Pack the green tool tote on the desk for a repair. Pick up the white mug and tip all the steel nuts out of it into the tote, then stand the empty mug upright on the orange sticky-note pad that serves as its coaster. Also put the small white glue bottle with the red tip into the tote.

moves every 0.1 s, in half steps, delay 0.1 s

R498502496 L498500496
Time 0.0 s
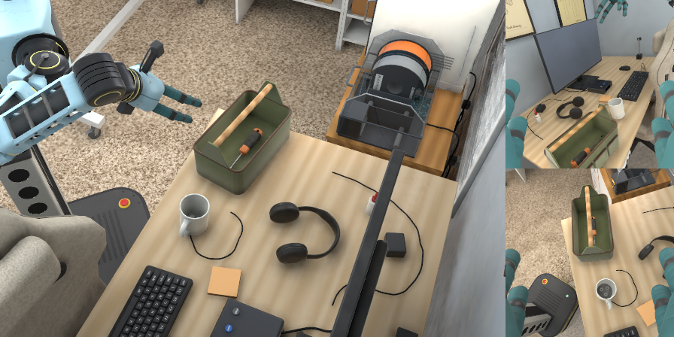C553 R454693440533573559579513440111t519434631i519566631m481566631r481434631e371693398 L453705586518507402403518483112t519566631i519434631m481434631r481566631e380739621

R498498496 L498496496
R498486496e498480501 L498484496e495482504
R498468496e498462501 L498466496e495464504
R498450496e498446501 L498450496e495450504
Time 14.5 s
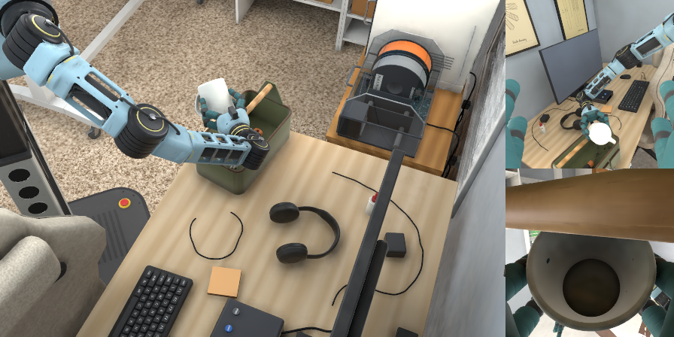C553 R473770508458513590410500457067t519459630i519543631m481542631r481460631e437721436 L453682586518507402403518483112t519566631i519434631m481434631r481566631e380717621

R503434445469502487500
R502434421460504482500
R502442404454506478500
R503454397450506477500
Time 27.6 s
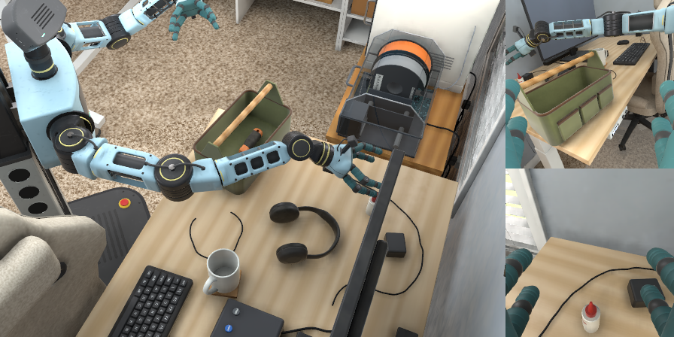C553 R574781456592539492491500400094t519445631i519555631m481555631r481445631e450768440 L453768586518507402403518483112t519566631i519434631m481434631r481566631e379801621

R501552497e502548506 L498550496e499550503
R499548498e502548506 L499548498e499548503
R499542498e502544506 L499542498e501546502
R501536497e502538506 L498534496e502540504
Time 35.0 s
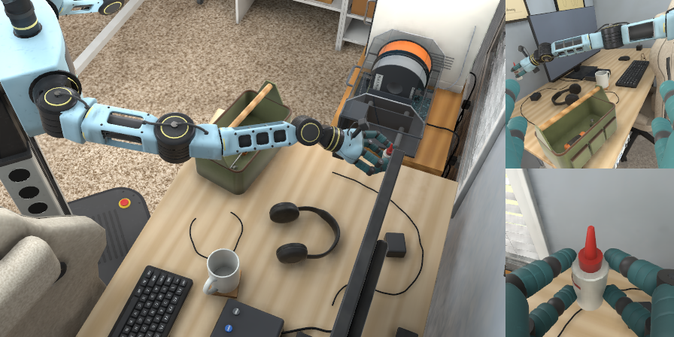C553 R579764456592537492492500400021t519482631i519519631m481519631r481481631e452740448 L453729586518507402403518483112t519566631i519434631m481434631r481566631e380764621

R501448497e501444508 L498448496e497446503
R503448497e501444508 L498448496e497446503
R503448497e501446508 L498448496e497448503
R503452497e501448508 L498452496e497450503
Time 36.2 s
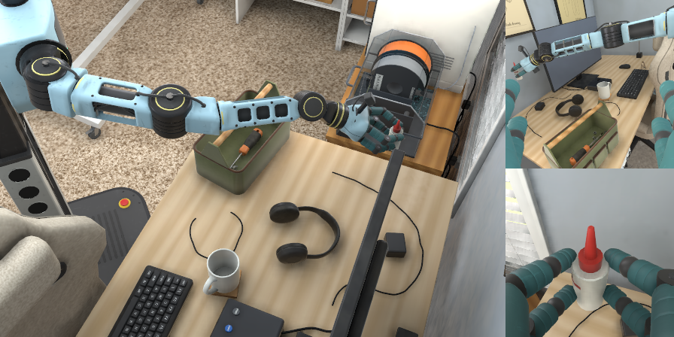C553 R579744456592537492492500400021t519482631i519519631m481519631r481481631e452719448 L453710586518507402403518483112t519566631i519434631m481434631r481566631e380744621

R482506508502502506500
R460514519505504513500
R441522531507508523500
R432528539511510532500
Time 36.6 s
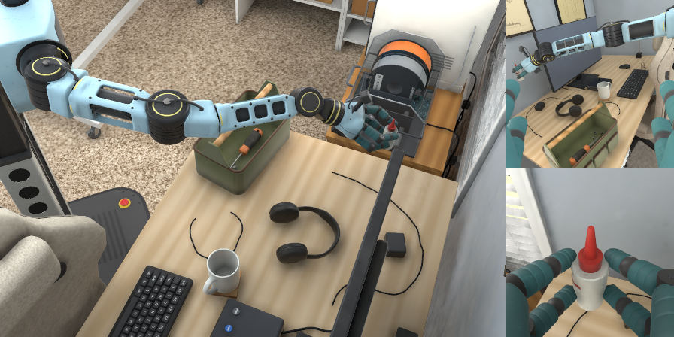C553 R575745458591542492490502401021t519482631i519519631m481519631r481481631e451719444 L453710586518507402403518483112t519566631i519434631m481434631r481566631e380744621

R424534546514512540500
R418536549516512545500
R415534546516514550500
R416532539518514553500
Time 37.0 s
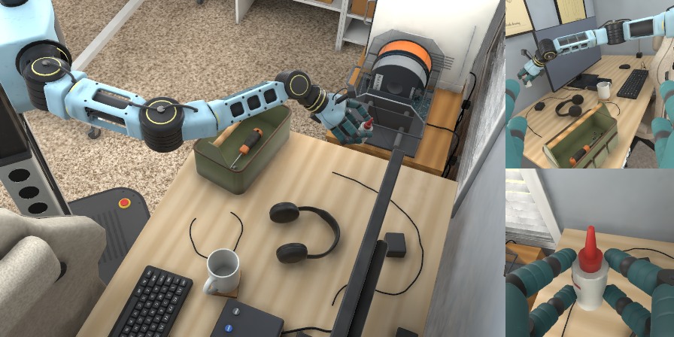C553 R563751466580559490483506402021t519482631i519519631m481519631r481481631e449718438 L453709586518507402403518483112t519566631i519434631m481434631r481566631e380744621

R419528535518514553500
R420528533519514553500
R422526530519516553500
R421526528518516553500
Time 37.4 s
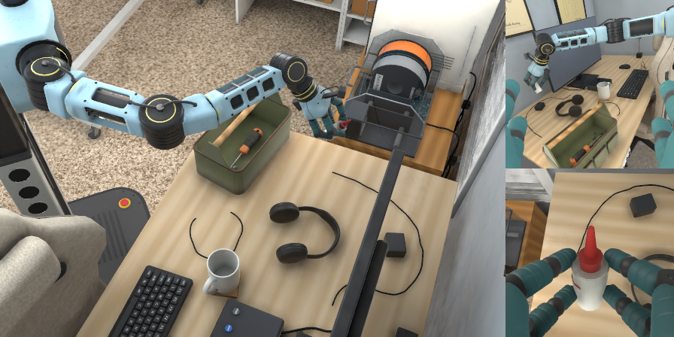C553 R547757473555583492470510405021t519482631i519519631m481519631r481481631e450717439 L453709586518507402403518483112t519566631i519434631m481434631r481566631e380744621

R420526526518514553500
R419528525518514553500
R417530525518516555500
R415530524518516553500
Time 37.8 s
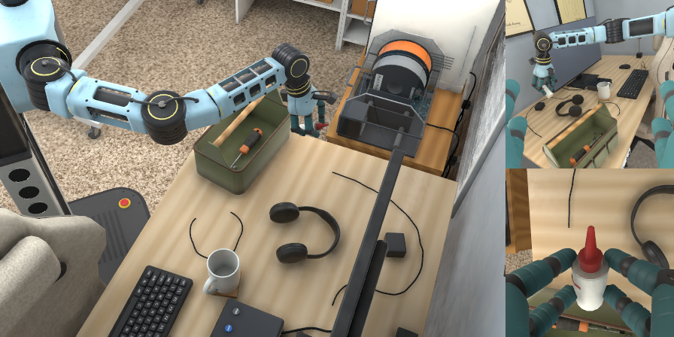C553 R532762479526596498459509409021t519482631i519519631m481519631r481481631e451717441 L453709586518507402403518483112t519566631i519434631m481434631r481566631e380744621

R412530523519514551500
R412532523518514549500
R415532520516512543500
R419532518513510538500
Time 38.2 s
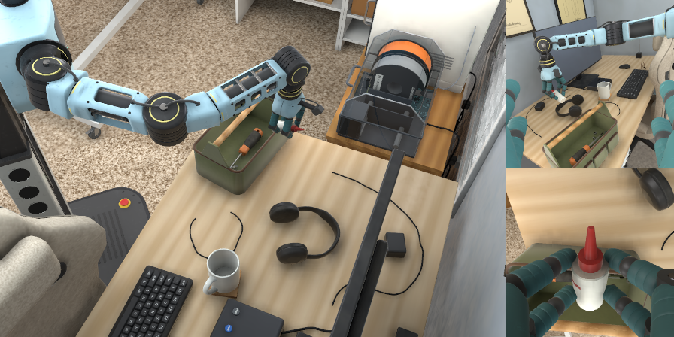C553 R517767483497600507449505414021t519482631i519519631m481519631r481481631e451719442 L453709586518507402403518483112t519566631i519434631m481434631r481566631e380744621

R424532516510508530500
R433532515509508527500
R443536513
R453536511505502511500
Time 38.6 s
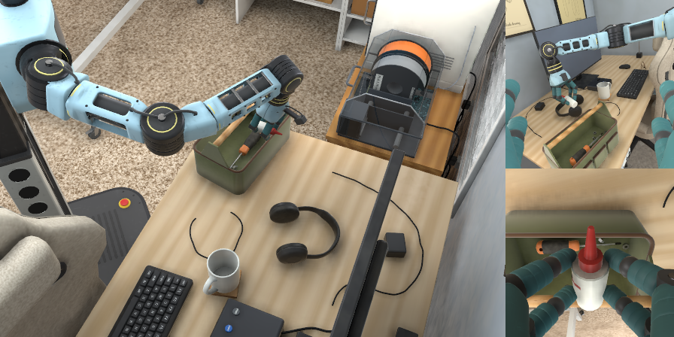C553 R504772487481597513444500417021t519482631i519519631m481519631r481481631e449723439 L453709586518507402403518483112t519566631i519434631m481434631r481566631e380744621

R468526507
hold
hold
hold
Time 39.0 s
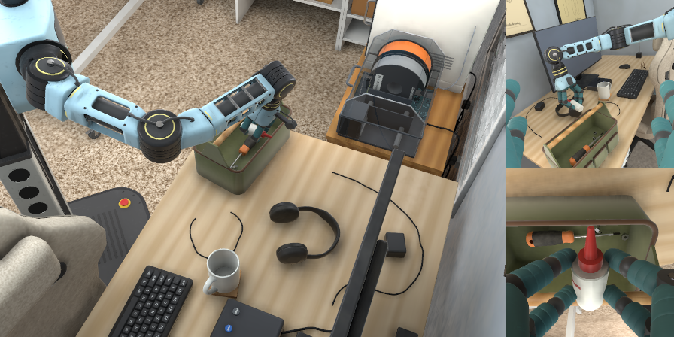C553 R499776488478596515443500418021t519482631i519519631m481519631r481481631e447725436 L453709586518507402403518483112t519566631i519434631m481434631r481566631e380744621

hold
hold
R498502496
R497502497
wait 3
